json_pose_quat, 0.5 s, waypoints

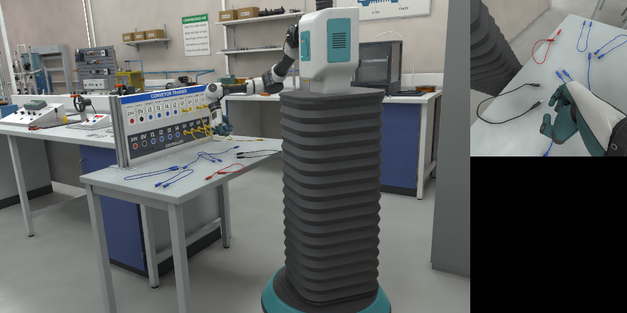R 279 -456 883, -59 3 -81, 55 74 -38, 8, tips 18 31 107, 18 63 108, 7 44 74, -10 40 66, -21 39 59. Base. Camera 715 1433 1256, -23 -94 -25, -97 25 -6
{"arm": {"position": [0.279, -0.456, 0.883], "rotation": [0.295, -0.346, -0.885, 0.101], "gripper": 0.008, "thumb": [0.018, 0.031, 0.107], "index": [0.018, 0.063, 0.108], "middle": [0.007, 0.044, 0.074], "ring": [-0.010, 0.040, 0.066], "little": [-0.021, 0.039, 0.059]}, "base": [0.000, 0.000, 0.000]}

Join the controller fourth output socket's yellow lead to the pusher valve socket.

{"arm": {"position": [0.272, -0.449, 0.876], "rotation": [0.280, -0.252, -0.925, 0.053], "thumb": [0.017, 0.030, 0.107], "index": [0.018, 0.063, 0.107], "ring": [-0.010, 0.040, 0.065]}}
